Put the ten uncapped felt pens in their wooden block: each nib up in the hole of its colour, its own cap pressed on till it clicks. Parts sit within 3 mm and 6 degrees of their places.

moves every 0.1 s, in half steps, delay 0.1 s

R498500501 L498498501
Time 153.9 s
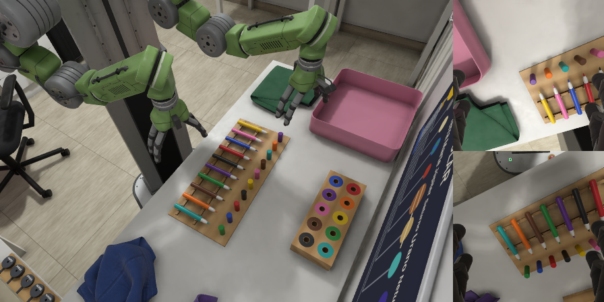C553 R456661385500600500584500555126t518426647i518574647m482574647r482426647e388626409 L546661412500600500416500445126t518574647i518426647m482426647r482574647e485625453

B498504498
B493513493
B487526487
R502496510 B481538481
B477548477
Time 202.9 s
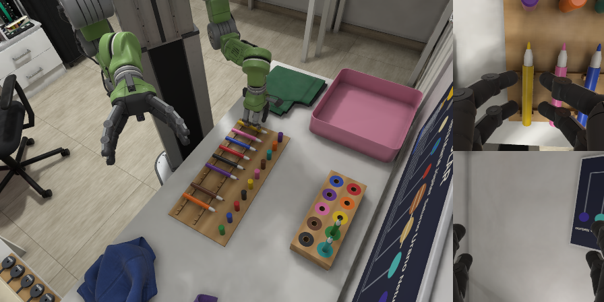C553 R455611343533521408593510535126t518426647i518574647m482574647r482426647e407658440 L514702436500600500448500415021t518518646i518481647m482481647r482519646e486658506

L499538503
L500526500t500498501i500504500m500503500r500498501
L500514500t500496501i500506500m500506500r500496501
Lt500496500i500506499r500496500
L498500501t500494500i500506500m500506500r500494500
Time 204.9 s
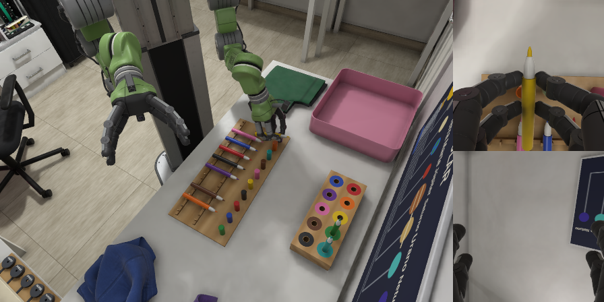C553 R455611343533521408593510535126t518426647i518574647m482574647r482426647e407658440 L529691410537590478448500415009t518513647i518488647m482488646r482513646e492662494

L548478415474500459500
L548478415474502459500
L548480415474502459500
L549482412474502459500
L549484412474502462500
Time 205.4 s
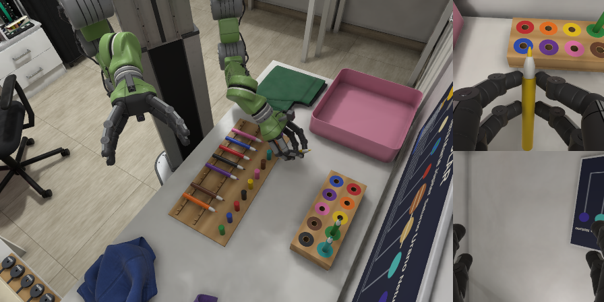C553 R455611343533521408593510535126t518426647i518574647m482574647r482426647e407658440 L544684383567562459448501415009t518513647i518488647m482488646r482513646e494666481

L550486414474500462500
L550490414474500459500
L552492413474502459500
L550492414475502461500
L548496418479502466500
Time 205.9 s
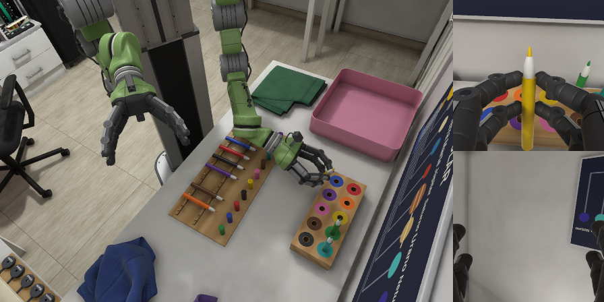C553 R455611342533521408593510535126t518426647i518574647m482574647r482426647e407658440 L556679362582528450448500415009t518513647i518488647m482488646r482513646e496667469

L543500426483502473500
L532504446489502483500
L522506467495502492500
L511506488
hold
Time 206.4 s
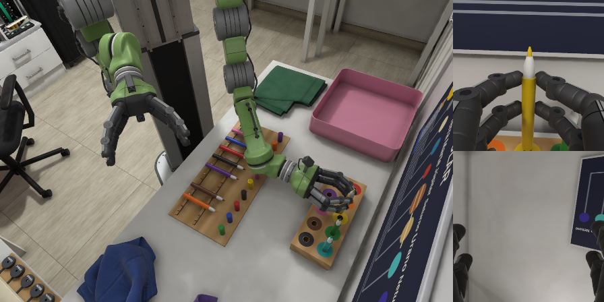C553 R455611342533521408593510535126t518426647i518574647m482574647r482426647e407658440 L566679344585504447447500415009t518513647i518488647m482488646r482513646e500664452

hold
hold
L501508502499500498500
L502516503498500497500
L500524504498500497500m500516494
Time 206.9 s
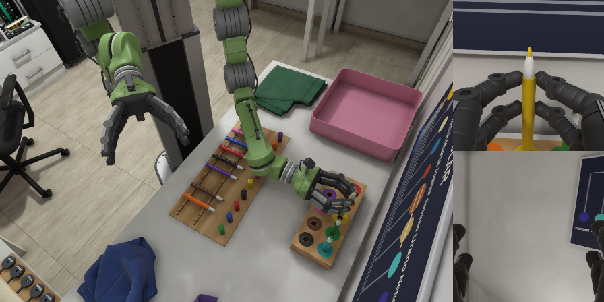C553 R455611343533521408593510535126t518426647i518574647m482574647r482426647e407658440 L567680344585503447447500415009t518513647i518488647m482488646r482513646e500664452

L499526503
L498526501
L498524501
L499524503
L499532503t500490496i500513495m500512495r500487495
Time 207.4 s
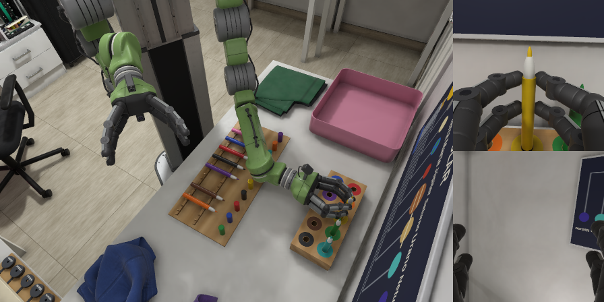C553 R455611343533521408593510535126t518426647i518574647m482574647r482426647e407658440 L567687344585501447447500415009t518513647i518487647m482488647r482513646e500663450

L500526500t500497499i500505499m500504499r500495499
L499522503t500501500i500499500m500499500r500501500
L499514503t500502500m500499500r500501500
L499508503t500502500i500498500m500498500r500502500
Lt500502500m500498500r500502500
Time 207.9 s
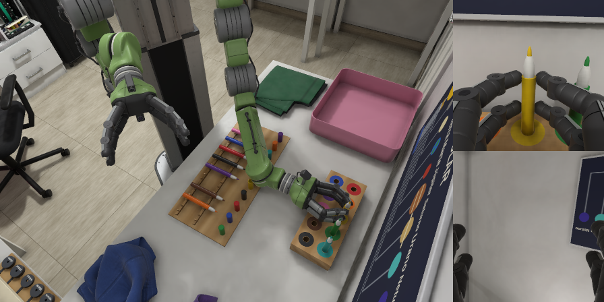C553 R455611342533521408593510535126t518426647i518574647m482574647r482426647e407658440 L567693344585501447447500415013t518515647i518486647m482486647r482515647e501662447

Lt500505500i500494500m500494500r500506500
Lt500506500i500493500m500493500r500506500
hold
hold
hold
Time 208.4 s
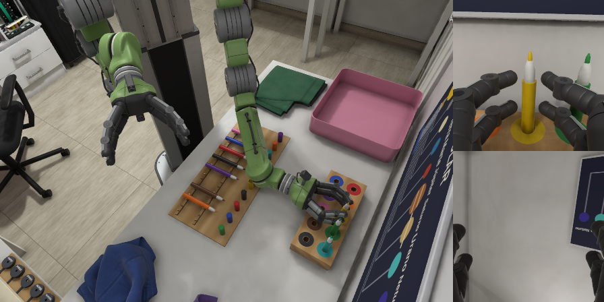C553 R455611343533521408593510535126t518426647i518574647m482574647r482426647e407658440 L567693344585501447447500415026t518521647i518479647m482479647r482520647e501662447

Li500500499
hold
hold
L499494503
L499482503
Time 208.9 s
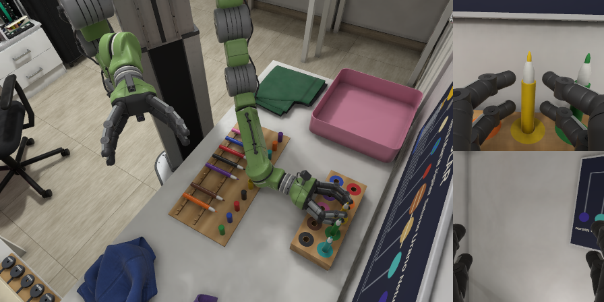C553 R455611342533521408593510535126t518426647i518574647m482574647r482426647e407658440 L567693344585501447447500415027t518522647i518479646m482478647r482521647e501662447

L499470503501500502500
L496462505503500505500
L489462509505500508500
L471474521510500515500
L450488534514500522500
